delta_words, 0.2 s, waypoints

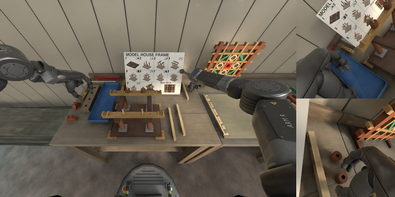R 346 545 570, 0 100 0, 70 0 71, 38, tips 15 20 125, 24 73 125, 6 73 125, -10 40 66, -22 39 60. L -292 326 319, 0 100 -1, -42 -1 -91, 38, tips 15 -20 125, 24 -73 125, 7 -74 125, -10 -41 66, -21 -39 60. Base. Head 0 45. Camera 1348, 0 75 66, 100 0 0

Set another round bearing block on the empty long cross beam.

R down 7 tipaway 0 close 1t500501500r500501500l500500500 L right 1 tipaway 0t500500500i500500500r500500500l500500500 B500500500 E500499
